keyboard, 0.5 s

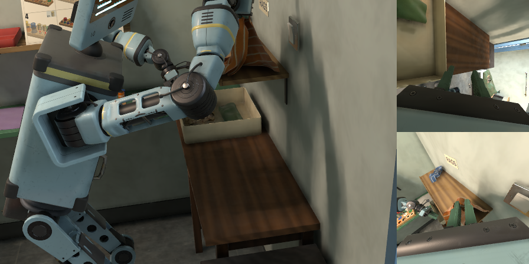R 103 427 1619, 34 51 79, 92 -1 -39, 10. L -104 819 1889, 46 62 -64, -13 -66 -74, 41. Base. Camera 994, -3 45 89, 100 8 0

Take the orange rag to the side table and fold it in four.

R> a13 r27 s16 i2 e6 l1 x5 L> d4 r5 s45 k4 e1 l2 z3
